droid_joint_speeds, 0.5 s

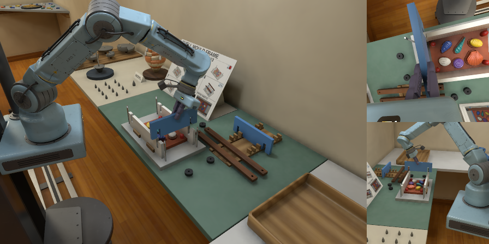R joints 35 46 29 88 -63 99 -40, 517 -199 167, -48 -13 -87, -25 97 -1, 11. Torso joints 509. Base. Camera 265 -961 657, 29 78 -55, 94 -35 0

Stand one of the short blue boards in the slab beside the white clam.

[0.00, 0.08, -0.01, 0.03, 0.03, -0.13, 0.11, 0.99, 0.000, 0.000, 0.000, 0.000]
